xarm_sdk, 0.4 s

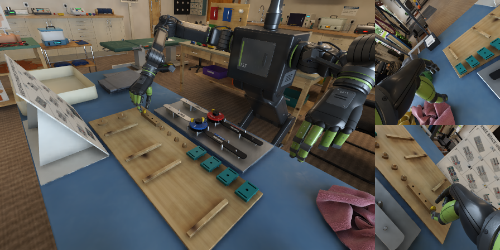R 565 -203 49, 4 2 -100, 94 35 5, 13, tips 15 27 124, 15 66 125, 6 43 74, -10 40 66, -21 39 60. L 481 392 181, -1 0 -100, -100 0 1, 71, tips 15 -4 125, 24 -89 125, 6 -90 126, -10 -40 66, -21 -39 60. Base. Camera 906 456 440, -57 -62 -55, -76 65 4
right.set_servo_cartesian([564.8, -203.1, 49.3, 177.2, 0.0, 110.3])
right.set_gripper_position(117)
right.move_thumb(15.4, 26.7, 123.8)
right.move_index(15.2, 66.5, 125.4)
right.move_middle(6.0, 43.3, 73.8)
right.move_ring(-9.7, 40.0, 65.9)
right.move_little(-21.0, 38.7, 60.0)
left.set_servo_cartesian([480.8, 392.3, 180.9, 179.7, 0.2, -89.8])
left.set_gripper_position(627)
left.move_thumb(14.9, -3.9, 124.7)
left.move_index(23.6, -89.5, 125.4)
left.move_middle(6.1, -89.9, 125.5)
left.move_ring(-9.8, -40.2, 66.1)
left.move_little(-21.2, -39.1, 59.7)
base.move(0.0, 0.0, 0.0)

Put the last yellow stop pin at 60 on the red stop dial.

right.set_servo_cartesian([564.2, -202.6, 40.6, 177.0, 0.3, 110.3])
right.set_gripper_position(116)
right.move_thumb(15.5, 26.8, 123.8)
right.move_index(14.7, 65.6, 125.3)
right.move_middle(5.9, 43.3, 73.8)
right.move_ring(-9.7, 40.0, 65.2)
right.move_little(-20.7, 38.6, 60.1)
left.set_servo_cartesian([480.8, 392.3, 180.6, 179.7, 0.2, -89.8])
left.move_thumb(15.0, -3.6, 124.6)
left.move_index(23.6, -89.6, 125.4)
left.move_middle(6.0, -89.3, 125.5)
left.move_ring(-9.9, -39.5, 66.0)
left.move_little(-20.6, -39.1, 59.3)
